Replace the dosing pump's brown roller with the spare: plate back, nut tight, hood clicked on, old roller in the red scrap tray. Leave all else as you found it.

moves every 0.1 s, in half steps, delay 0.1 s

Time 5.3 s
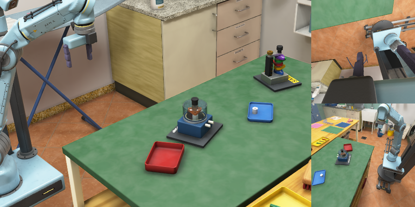C529 R435664633500600500427500431072e365655633

hold
B500501504
B500505514
B501511528
B501516542
B501520554
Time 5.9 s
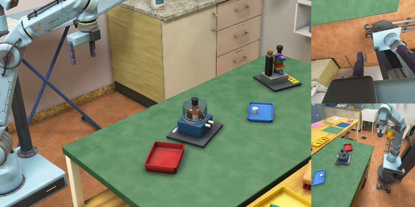C529 R438664641500600500432500427072e367655636

B503523563
B504525570
B505526572
B507526573
B509525570
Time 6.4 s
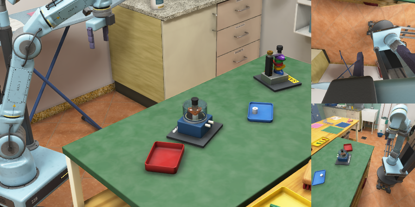C529 R446664679500600500452500412072e378655655

B509523565
B508520557
B508515547
B507510534
B502504520
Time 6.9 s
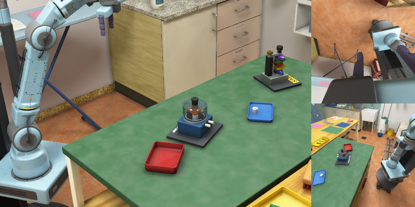C529 R447664710500600500472500404072e386655674

hold
hold
hold
hold
hold
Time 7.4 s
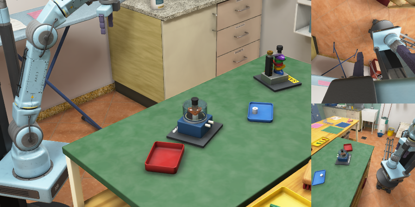C529 R446664712500600500474500403072e386655676

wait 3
R500502500e494490498
Re490484495
Re490480493
Re490480493
Re490476493
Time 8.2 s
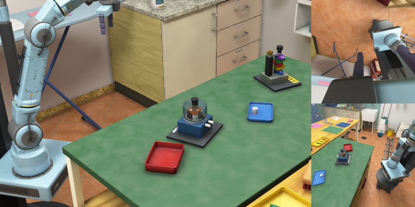C529 R446665713500600500474500403072e385652675

Re488474493
Re488470493
Re486468493
Re486464493
Re488462493
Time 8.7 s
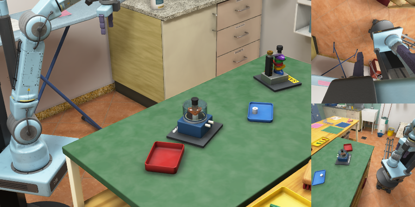C529 R446664713500600500474500403072e381643673

Re488460493
Re488458493
Re488458493
Re490458493
Re492458495
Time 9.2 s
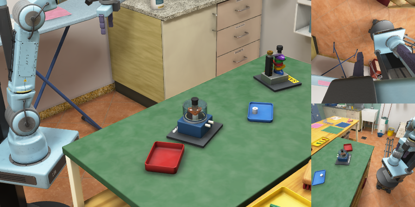C529 R446664713500600500474500403072e378632671

Re492458495
R500500500e494458496
Re496458498
Re496458498
Re498458500
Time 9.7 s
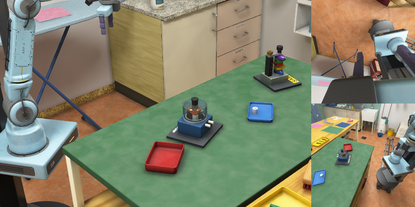C529 R446665713500600500474500403072e377622670

Re498458500
Re500458500
Re500458500
Re502460500
Re502460502
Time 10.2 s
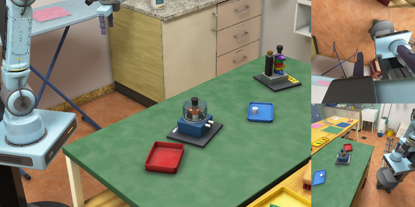C529 R446665713500600500474500403072e376609670

Re504460502
Re504460502
Re506460502
Re506460504
Re508462505
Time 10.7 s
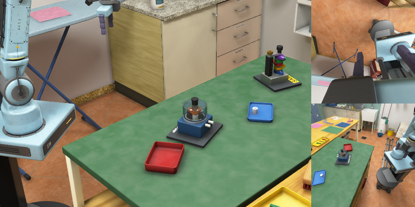C529 R446665713500600500474500403072e377598671

Re508462505
Re508462505
R500498500e510464505
Re510470505
Re508476505
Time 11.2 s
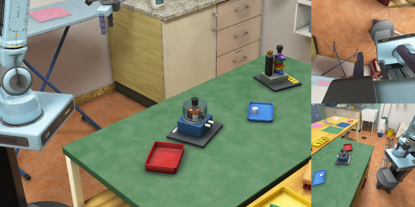C529 R446664713500600500474500403072e380588672

Re506480504
Re506482502
hold
Re504488502
R500498500
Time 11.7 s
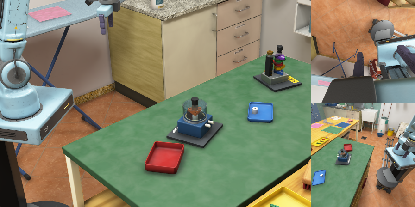C529 R446664713500600500474500403072e381584672

hold
hold
hold
E497502
E479510
E450524
